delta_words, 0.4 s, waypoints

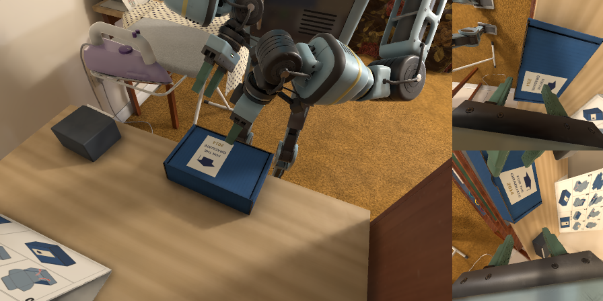R -40 395 513, -47 72 -51, -36 -69 -63, 60. L 45 434 413, -28 96 5, -42 -7 -90, 60. Base. Camera 565, 3 78 63, 100 -4 0

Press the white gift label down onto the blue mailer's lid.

R down 1 L right 57 up 32 near 8 tipaway 0 open 1 B500500500
